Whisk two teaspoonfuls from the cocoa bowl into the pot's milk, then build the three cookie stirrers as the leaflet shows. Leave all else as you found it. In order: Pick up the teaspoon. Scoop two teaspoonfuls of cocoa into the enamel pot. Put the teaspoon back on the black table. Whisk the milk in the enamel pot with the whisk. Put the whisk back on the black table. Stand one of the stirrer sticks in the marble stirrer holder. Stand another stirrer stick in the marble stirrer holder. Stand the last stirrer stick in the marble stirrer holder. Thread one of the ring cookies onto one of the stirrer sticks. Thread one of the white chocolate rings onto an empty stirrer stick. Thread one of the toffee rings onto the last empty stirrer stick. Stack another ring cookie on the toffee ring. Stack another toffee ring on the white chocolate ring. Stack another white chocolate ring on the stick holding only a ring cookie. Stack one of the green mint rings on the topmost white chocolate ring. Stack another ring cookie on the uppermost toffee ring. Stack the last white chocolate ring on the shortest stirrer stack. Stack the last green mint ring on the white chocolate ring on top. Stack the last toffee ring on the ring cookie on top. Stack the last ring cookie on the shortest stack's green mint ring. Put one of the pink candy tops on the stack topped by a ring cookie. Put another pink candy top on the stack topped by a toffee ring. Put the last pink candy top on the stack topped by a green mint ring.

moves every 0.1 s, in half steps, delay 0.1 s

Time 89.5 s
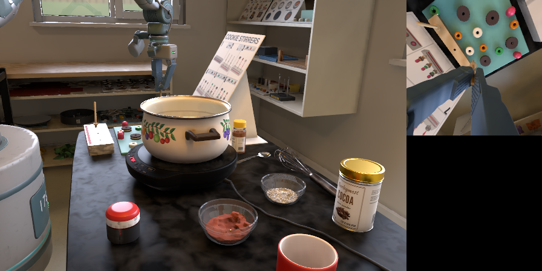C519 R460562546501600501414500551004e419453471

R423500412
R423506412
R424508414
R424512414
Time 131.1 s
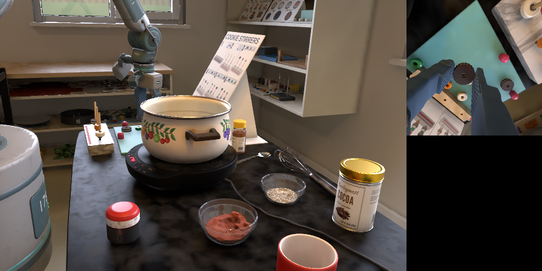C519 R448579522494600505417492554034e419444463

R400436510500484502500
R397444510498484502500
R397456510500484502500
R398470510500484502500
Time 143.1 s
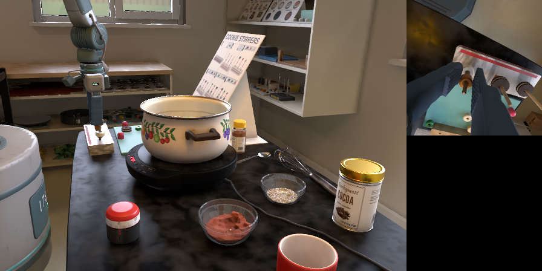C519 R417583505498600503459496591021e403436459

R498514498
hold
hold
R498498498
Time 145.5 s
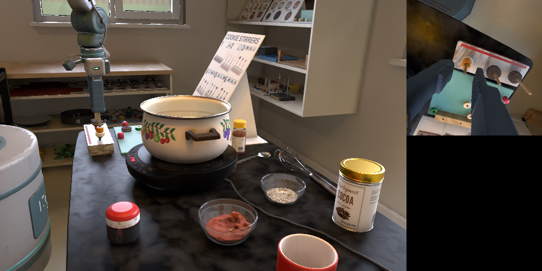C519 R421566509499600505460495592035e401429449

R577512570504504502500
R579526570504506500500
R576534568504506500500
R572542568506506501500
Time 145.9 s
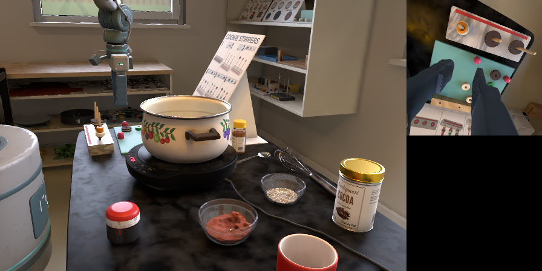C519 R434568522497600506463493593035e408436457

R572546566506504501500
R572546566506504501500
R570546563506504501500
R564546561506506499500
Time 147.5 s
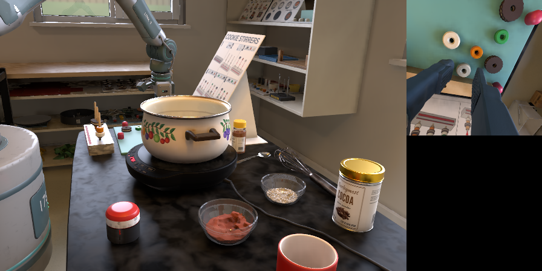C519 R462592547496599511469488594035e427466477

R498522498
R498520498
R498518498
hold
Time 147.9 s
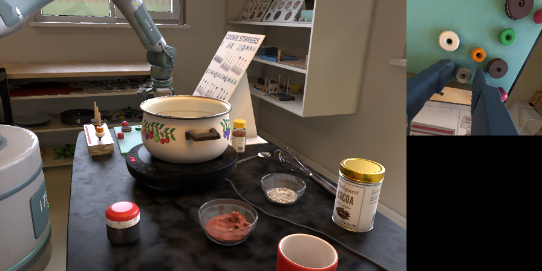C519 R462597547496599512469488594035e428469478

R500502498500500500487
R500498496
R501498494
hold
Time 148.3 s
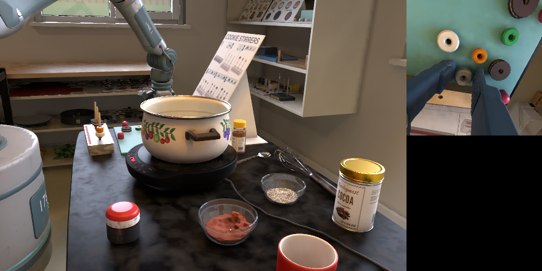C519 R462598547496599512469488594027e428469479

hold
hold
hold
hold
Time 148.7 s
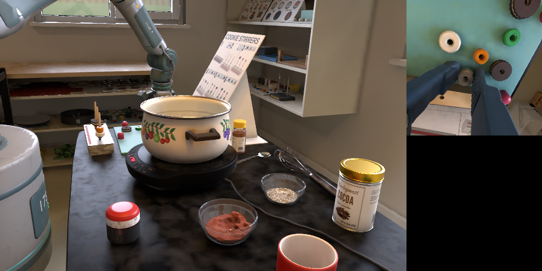C519 R462598547496599512469488594027e428469478

R498482498
R496462498
R484440496500492498500
R469428493500484498500
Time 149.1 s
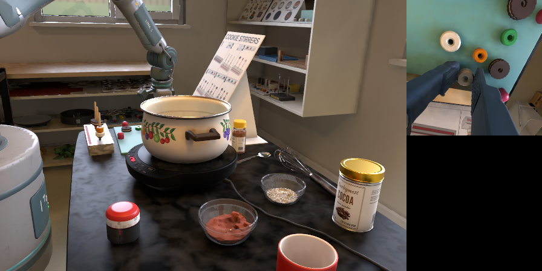C519 R462594547496599512469487594027e427465477

R449426491500474500500
R435430489500468502500
R427440489500462502500
R425448488500462500500
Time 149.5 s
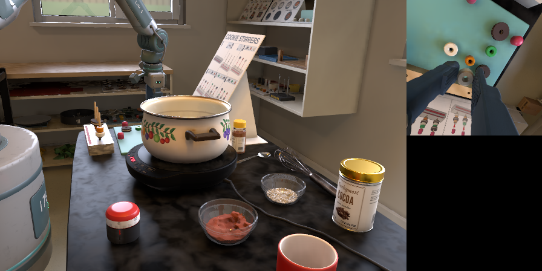C519 R451580545494599511452487587027e419454472

R423454488498462500500
R425456488498462502500
R427458489500462502500
R427462489500462502500
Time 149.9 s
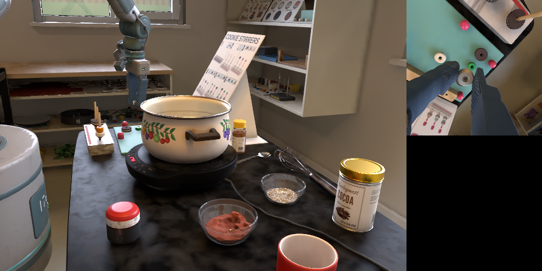C519 R436571543492599509430488570027e411446468

R425466486500462500500
R425468488500462500500
R425474488500464500500
R427480489498464502500
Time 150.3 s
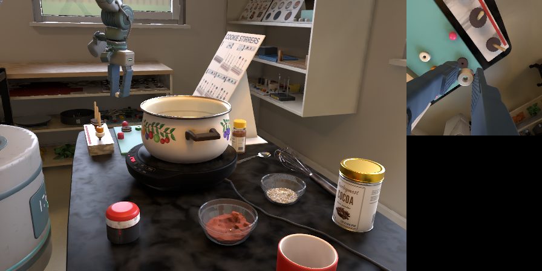C519 R421565541490599507413488549027e403441465

R429488489498464502500
R435492489500466502500
R447496491500474500500
R463498492500482500500
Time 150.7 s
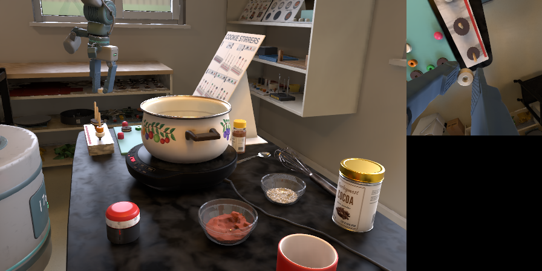C519 R407563540488599503404488526027e397439465

hold
R494498497
hold
hold
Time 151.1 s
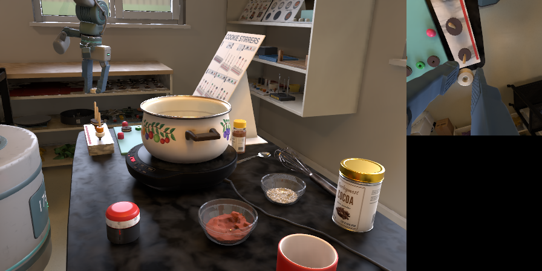C519 R404563539488599502403488521027e396439465

R499510490
R502522482
R502526480
R502522484
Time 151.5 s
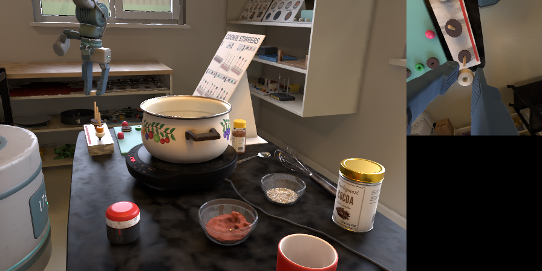C519 R404565538488599502403488521027e396439465

R501518490
R500516496
R500516498
R498520498
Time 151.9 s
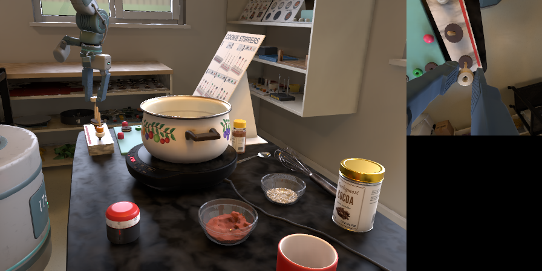C519 R405570536488599502403488521027e397441467

R498532498
R498544500
R496552498
R498548498
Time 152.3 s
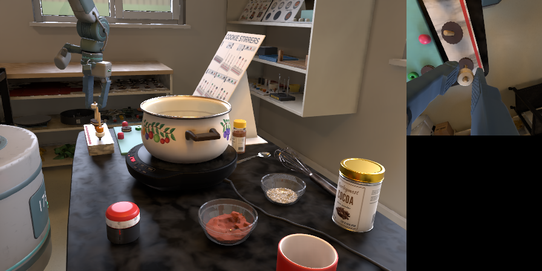C519 R404577536488599502403488521027e398444470

R498538498
R498524498
R498510498
hold
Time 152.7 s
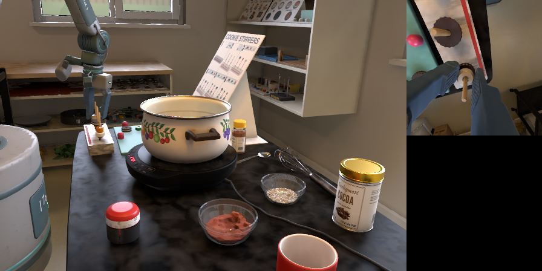C519 R404586536488599502403488521027e398448474

hold
R500498498500498500510
R498498498500498500507
hold
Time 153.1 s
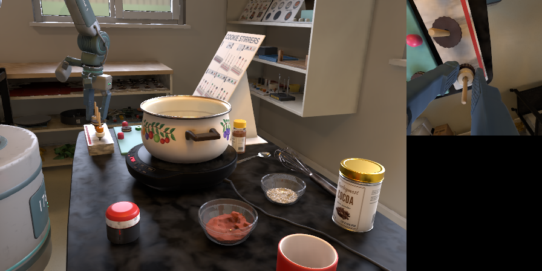C519 R404586536488599502403488521027e398448474

R498498498
R498486498
R496468500
R496440500
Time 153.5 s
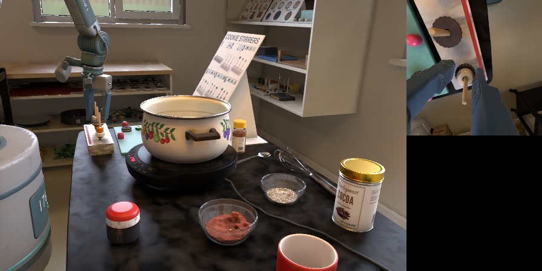C519 R404585536488599502403488520034e398447473

R496412498
R505402494502508500500
R517410492502520500500
R529430491502530500495
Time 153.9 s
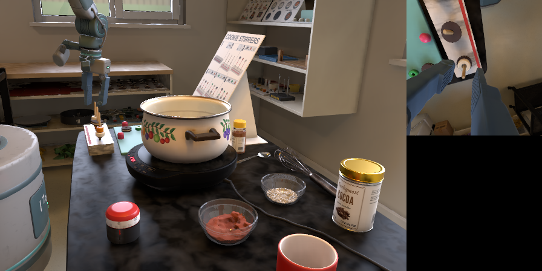C519 R404570536488599503403488522034e397440466

R537448490502536500500
R537462490504538500500
R537470488504540500500
R537474488504540500500
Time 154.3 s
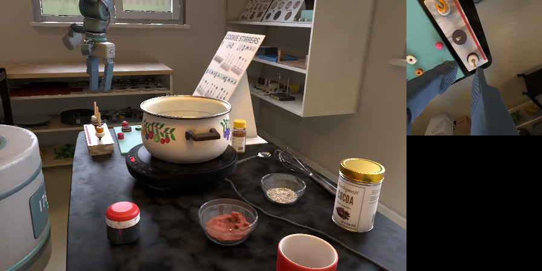C519 R412558534489599509413486547029e398433457

R539478488504540498500
R539480488504538498500
R539482488504538498500
R539484490504540498500
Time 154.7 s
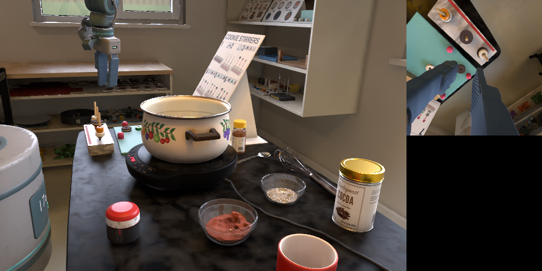C519 R419555532492599513427485567029e400431453

R539486488502540496500
R539488488502538496500
R539488488502538496500
R539490488502538496500
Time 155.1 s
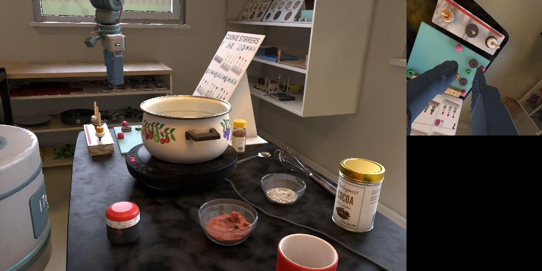C519 R428552530499598517451484586029e401429449

R539490488502540496500
R540492486502540496500
R538492486502540496500
R540494486503538494500
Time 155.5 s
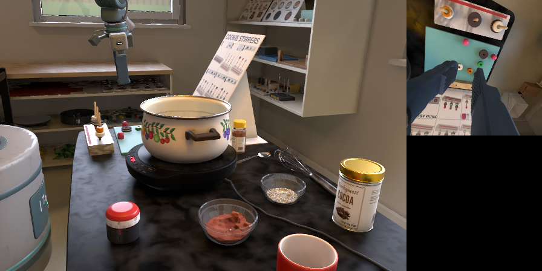C519 R436551528505598518473484595029e402429447

R539494488503538494500
R540496486502540496500
R540496486502540496500
R540496486501540494500
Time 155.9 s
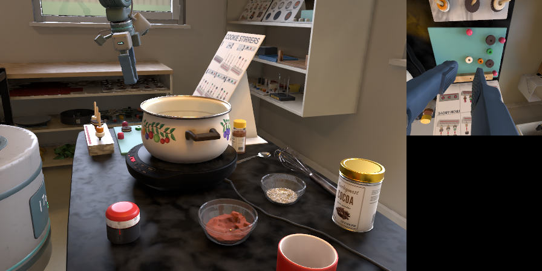C519 R444550526512598517500482598029e404428446

R540496486501538494500
R538498486500538496500
R540498486500540496500
R538498486498540496500
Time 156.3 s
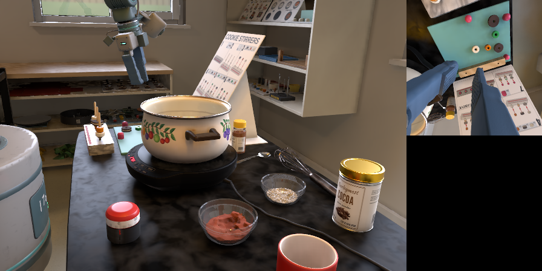C519 R453550523520597513530482594029e406430447

R538498486499540494500
R540498486499538494500
R540500484499538494500
R540500484498540496500
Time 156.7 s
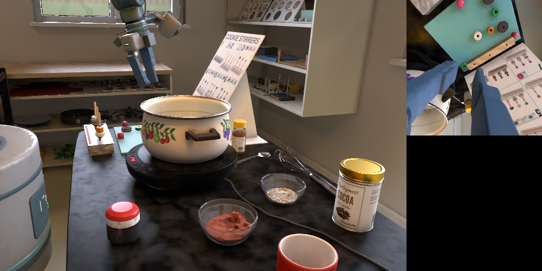C519 R460550521525597506552481584029e408431449

R538500484498540496500
R538500486498540496500
R538502484499538494500
R538504484498538496500
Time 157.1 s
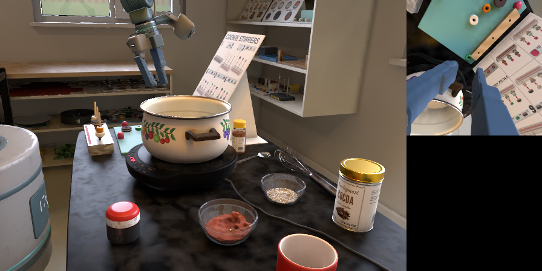C519 R470551518528596497575480563029e412435453

R536510484498538496500
R538522486496540496500
R538536486496540496500
R536558486496538498500
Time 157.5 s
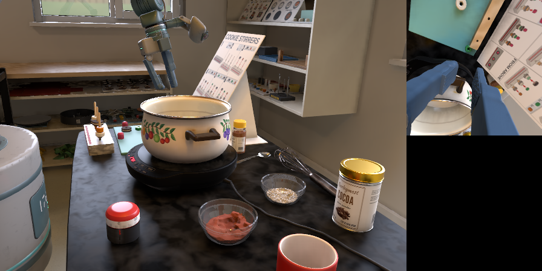C519 R476554515529595489587479544029e416438456

R532582485496534498500
R523600488498526498500
R515604493498516498500
R507588495500508498500
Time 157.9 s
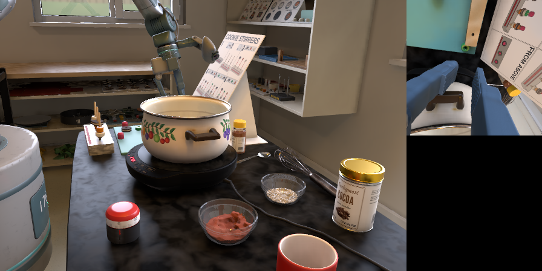C519 R483573513526594479595479521029e426452467

R502566496500504498500
R498538496
R498516498
hold
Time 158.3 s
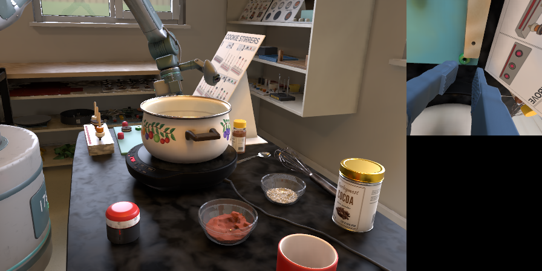C519 R484585513526594477596478518029e429458470

hold
hold
R501500494502502500500
R501504492502504500500
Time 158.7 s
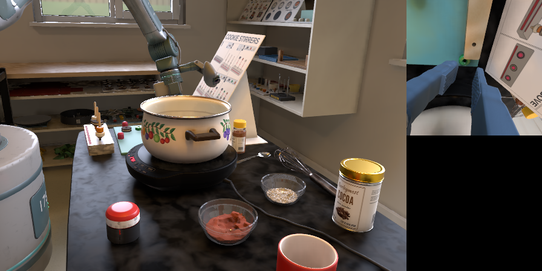C519 R484585513526594478596478518029e429458470

R501506490500504500500
R499506490500504500500
R501506490500504500500
R501506488500504498500
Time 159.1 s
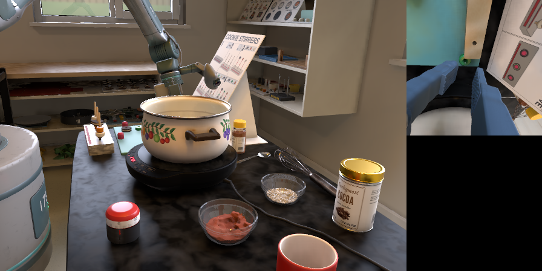C519 R484587511525594477596478515029e430459470

R501506490500504498500
R499508492500504500500
R499508494
R499508494500502500500
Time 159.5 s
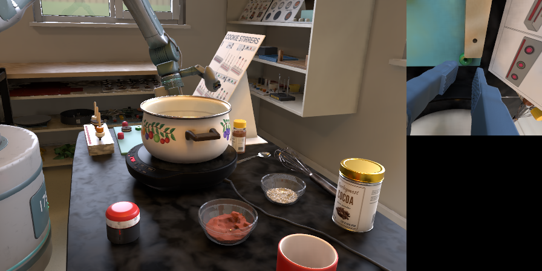C519 R485589510525594477597478512029e430460470

R501508494
R501508494500502500500
R498510496
R498510498
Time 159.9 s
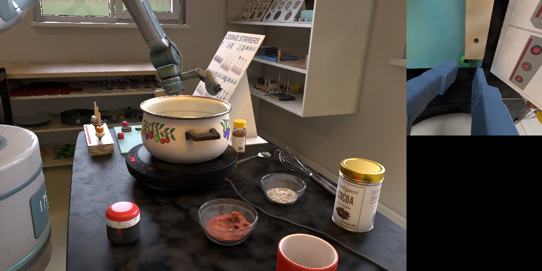C519 R485591509524594476597478511029e431461471

R498510500
R500508500
R498508498
R498508498
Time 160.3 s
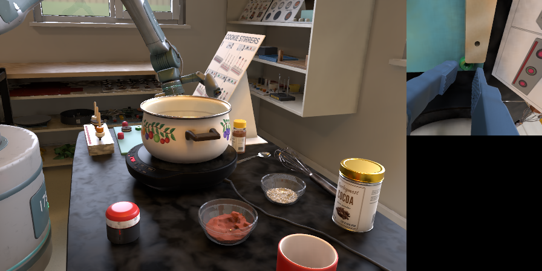C519 R485594509524594476597478511029e432463472

hold
hold
hold
R498500498
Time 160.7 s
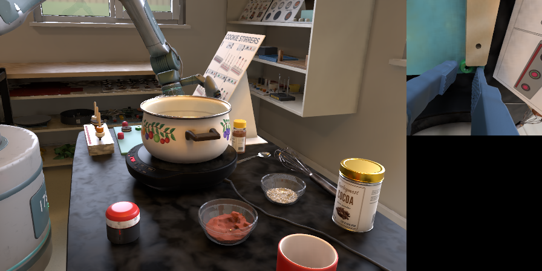C519 R485595509524594476597478511029e432463472

R500504498
hold
R498500498500500500491
hold
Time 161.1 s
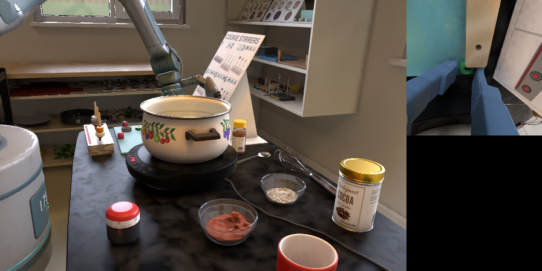C519 R485596509524594476597478511029e432464472

R496496498
hold
hold
hold
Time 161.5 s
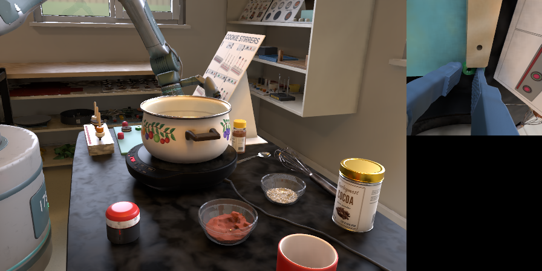C519 R485596509524594476597478511022e432464472

hold
hold
R498480498
R498458500
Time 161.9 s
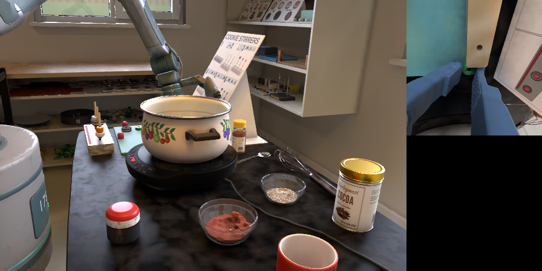C519 R485596509524594476597478511022e432463472

R499430508
R496414516502496500500
R484402518500486500500
R470404515500474500500
